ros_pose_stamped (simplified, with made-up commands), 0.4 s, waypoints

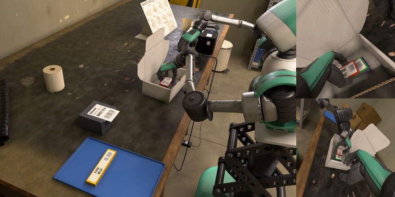R 473 -295 149, 6 11 -99, 46 88 12, 33, tips 15 23 125, 21 71 125, 4 71 125, -13 72 121, -27 73 109. L 534 -134 50, 0 0 -100, -99 12 0, 44, tips 15 -16 125, 24 -74 125, 6 -75 126, -10 -43 56, -22 -42 51. Base. Camera 259 981 748, 26 -77 -59, -93 -35 5
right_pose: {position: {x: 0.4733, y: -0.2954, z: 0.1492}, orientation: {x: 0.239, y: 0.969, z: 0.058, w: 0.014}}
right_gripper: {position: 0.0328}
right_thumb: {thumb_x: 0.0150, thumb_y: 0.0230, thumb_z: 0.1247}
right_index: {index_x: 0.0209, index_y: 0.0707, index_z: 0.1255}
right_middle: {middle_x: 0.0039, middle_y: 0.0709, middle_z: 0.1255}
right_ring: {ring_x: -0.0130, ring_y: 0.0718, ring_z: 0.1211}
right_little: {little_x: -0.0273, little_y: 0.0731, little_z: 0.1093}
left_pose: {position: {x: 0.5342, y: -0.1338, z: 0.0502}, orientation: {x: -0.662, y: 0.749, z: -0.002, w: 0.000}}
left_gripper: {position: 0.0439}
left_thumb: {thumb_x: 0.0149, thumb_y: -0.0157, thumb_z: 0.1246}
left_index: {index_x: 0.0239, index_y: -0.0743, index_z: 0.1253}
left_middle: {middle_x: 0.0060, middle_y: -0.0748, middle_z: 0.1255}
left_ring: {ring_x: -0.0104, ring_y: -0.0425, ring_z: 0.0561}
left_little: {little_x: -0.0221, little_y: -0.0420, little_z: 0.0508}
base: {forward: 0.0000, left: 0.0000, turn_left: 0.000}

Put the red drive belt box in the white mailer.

right_pose: {position: {x: 0.4730, y: -0.2956, z: 0.1491}, orientation: {x: 0.239, y: 0.969, z: 0.058, w: 0.014}}
right_gripper: {position: 0.0332}
right_thumb: {thumb_x: 0.0150, thumb_y: 0.0229, thumb_z: 0.1247}
right_middle: {middle_x: 0.0038, middle_y: 0.0715, middle_z: 0.1255}
right_little: {little_x: -0.0275, little_y: 0.0724, little_z: 0.1093}
left_pose: {position: {x: 0.5337, y: -0.1337, z: 0.0441}, orientation: {x: -0.662, y: 0.749, z: -0.001, w: 0.000}}
left_gripper: {position: 0.0290}
left_thumb: {thumb_x: 0.0160, thumb_y: -0.0342, thumb_z: 0.1211}
left_index: {index_x: 0.0228, index_y: -0.0651, index_z: 0.1235}
left_middle: {middle_x: 0.0058, middle_y: -0.0659, middle_z: 0.1229}
left_ring: {ring_x: -0.0106, ring_y: -0.0427, ring_z: 0.0560}
left_little: {little_x: -0.0216, little_y: -0.0416, little_z: 0.0511}
base: {forward: 0.0000, left: 0.0001, turn_left: 0.000}
